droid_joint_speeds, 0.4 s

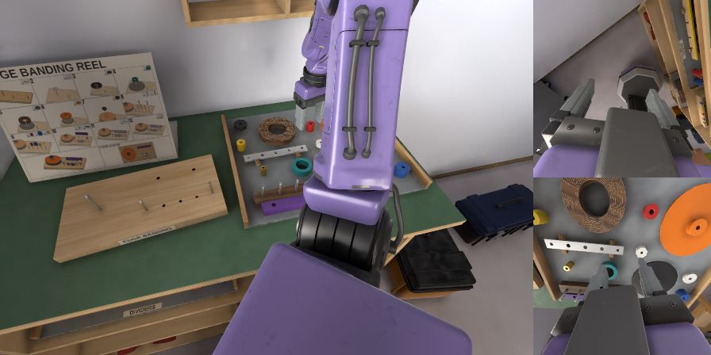R joints 166 24 -63 103 19 -58 -21, 251 -639 927, 1 1 -100, -53 -85 -1, 55. L joints 165 -12 -11 120 35 -57 -6, 428 277 950, 0 0 -100, 0 -100 0, 94. Torso joints 673. Base. Head -62 51. Camera 86 -68 1384, 30 -56 -77, -88 -47 0

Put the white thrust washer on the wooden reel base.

[-0.23, 0.21, -0.61, -0.14, 0.65, -0.02, -0.78, 0.41, -0.01, 0.00, 0.00, 0.00, 0.00, 0.01, 0.00, 0.00, 0.002, 0.000, 0.000, 0.000, 0.00, 0.00]
